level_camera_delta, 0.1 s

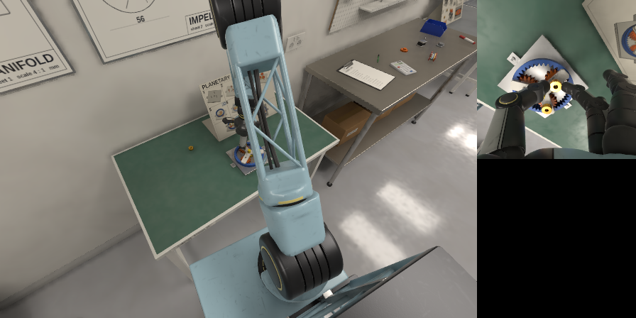R 30 800 713, 0 100 2, 19 -2 98, 19, tips 0 -24 176, 30 94 176, 0 19 178, -30 95 176. Camera 868, 0 79 61, 100 0 0

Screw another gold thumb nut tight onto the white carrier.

R500503500500500500485t500510497i500500500m500486495r500501500
